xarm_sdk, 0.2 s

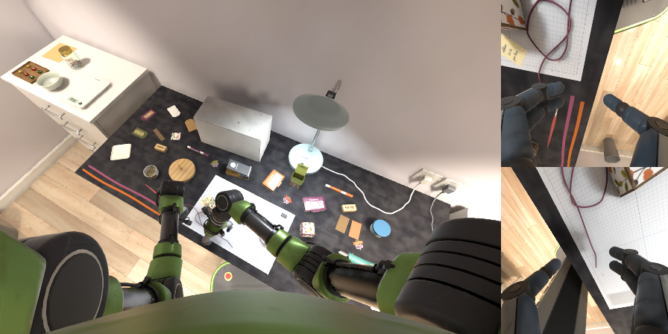R 281 133 82, -9 5 -99, 67 -74 -10, 71, tips 0 -43 145, 12 44 147, -12 45 147. L 334 305 67, 6 4 -100, -92 38 -4, 54, tips 0 35 136, 12 -36 139, -12 -36 139. Base. Head 0 62. Camera 95 1 1015, 47 0 -88, 0 -100 0
right.set_servo_cartesian([280.7, 132.8, 81.7, -174.4, 2.1, 42.4])
right.set_gripper_position(477)
right.move_thumb(0.0, -43.5, 145.3)
right.move_index(11.5, 44.1, 146.7)
right.move_middle(-11.5, 44.6, 146.8)
left.set_servo_cartesian([334.0, 305.0, 67.1, -177.9, 3.3, -112.5])
left.set_gripper_position(367)
left.move_thumb(0.0, 35.2, 136.4)
left.move_index(11.5, -36.3, 139.1)
left.move_middle(-11.5, -36.4, 139.0)
base.move(0.0, 0.0, 0.0)
head.move(0.0, 61.9)

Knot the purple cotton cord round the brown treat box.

right.set_servo_cartesian([341.6, 142.2, 94.8, -177.8, 2.4, 16.3])
right.set_gripper_position(483)
right.move_thumb(0.0, -44.7, 145.5)
right.move_index(11.5, 44.3, 146.6)
right.move_middle(-11.5, 44.1, 146.7)
left.set_servo_cartesian([355.7, 307.7, 73.1, -174.2, -0.6, -112.9])
left.set_gripper_position(300)
left.move_thumb(0.0, 29.2, 131.4)
left.move_index(11.5, -29.3, 133.0)
left.move_middle(-11.5, -29.4, 133.0)
base.move(0.1, 0.0, 0.0)
